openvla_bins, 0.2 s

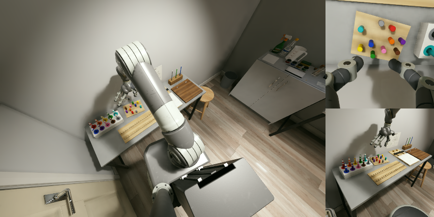R -283 -102 963, -8 56 82, -78 48 -40, 44, tips 0 -41 176, 30 125 157, 0 26 178, -30 124 157. Base. Camera 1702, 0 -53 -85

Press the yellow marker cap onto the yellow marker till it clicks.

136 122 131 126 134 136 52 128 134 128 128 128 128 128 128 128 128 128 128 128 128 128
